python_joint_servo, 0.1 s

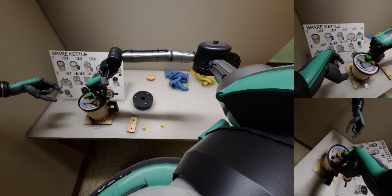R joints 80 44 -85 104 77 -51 4, 485 -36 174, 0 0 -100, 55 84 0, 0, tips 15 35 124, 16 57 126, 7 44 74, -10 40 66, -22 39 60. L joints 74 43 -77 64 127 -59 -18, 573 140 191, -36 -53 -77, -82 57 -1, 20, tips 15 -23 125, 15 -71 125, 6 -43 74, -10 -40 66, -21 -39 60. Torso joints 316. Base. Head -32 48. Camera 91 -42 567, 52 -35 -77, -53 -85 3
right.servo_j([1.390, 0.763, -1.485, 1.816, 1.346, -0.888, 0.070])
right.gripper.move(0.000)
right.move_thumb(0.015, 0.035, 0.124)
right.move_index(0.016, 0.057, 0.126)
right.move_middle(0.007, 0.044, 0.074)
right.move_ring(-0.010, 0.040, 0.066)
right.move_little(-0.022, 0.039, 0.060)
left.servo_j([1.300, 0.750, -1.341, 1.122, 2.216, -1.030, -0.311])
left.gripper.move(0.020)
left.move_thumb(0.015, -0.023, 0.125)
left.move_index(0.015, -0.071, 0.125)
left.move_middle(0.006, -0.043, 0.074)
left.move_ring(-0.010, -0.040, 0.066)
left.move_little(-0.021, -0.039, 0.060)
torso.move(0.316)
base.move(0.000, 0.000, 0.000)
head.move(-0.558, 0.838)

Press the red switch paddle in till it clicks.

right.servo_j([1.377, 0.760, -1.491, 1.811, 1.333, -0.876, 0.071])
right.move_thumb(0.015, 0.040, 0.124)
right.move_index(0.017, 0.051, 0.126)
right.move_middle(0.006, 0.044, 0.074)
right.move_ring(-0.010, 0.040, 0.065)
right.move_little(-0.021, 0.039, 0.060)
left.servo_j([1.300, 0.748, -1.341, 1.119, 2.217, -1.031, -0.312])
left.move_middle(0.006, -0.044, 0.074)
left.move_ring(-0.010, -0.040, 0.065)
left.move_little(-0.022, -0.039, 0.060)
